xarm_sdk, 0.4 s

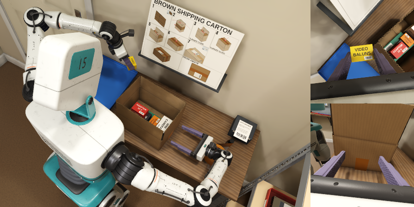R 424 -257 92, -7 97 -24, 100 7 0, 100. L 494 147 289, 34 -18 -92, -50 -87 -1, 62. Base. Camera -166 -428 1293, 46 27 -84, 62 -78 9
right.set_servo_cartesian([424.3, -256.6, 91.5, -179.3, -75.9, 93.4])
right.set_gripper_position(664)
left.set_servo_cartesian([494.4, 146.7, 288.6, -179.2, -22.4, -30.1])
left.set_gripper_position(414)
base.move(0.0, 0.0, 0.0)

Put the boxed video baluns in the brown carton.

right.set_servo_cartesian([424.3, -256.3, 91.2, -178.9, -76.0, 93.0])
left.set_servo_cartesian([454.6, 17.4, 304.7, -180.0, -22.2, -59.5])
left.set_gripper_position(350)
base.move(0.0, -0.1, 0.0)
